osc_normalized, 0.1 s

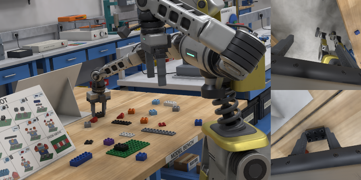R 375 -706 20, 7 -19 -98, -94 -34 0, 47. L 311 290 380, 0 0 -100, 0 -100 0, 110. Base. Camera 594 1448 628, -18 -96 -23, -97 21 -8

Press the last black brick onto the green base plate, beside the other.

[0.000, 0.000, 0.012, 0.000, 0.000, 0.000, 0.34, 0.000, 0.000, 0.000, 0.000, 0.000, 0.000, -1.00, 0.000, 0.000, 0.000]
